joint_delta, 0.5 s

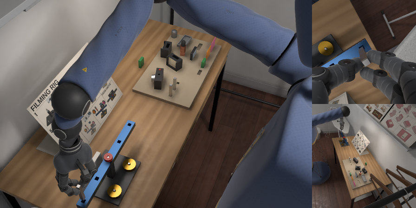R joints 109 -9 -102 101 -66 15 129, 544 331 214, -2 9 -100, 30 95 8, 0, tips 0 -12 176, 15 14 179, -15 4 175. Torso joints 714. Base. Camera 21 590 1156, 43 -52 -73, -77 -64 0

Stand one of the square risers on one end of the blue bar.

R487507497509511479505500t500507497i500487495m500500500 B500500500
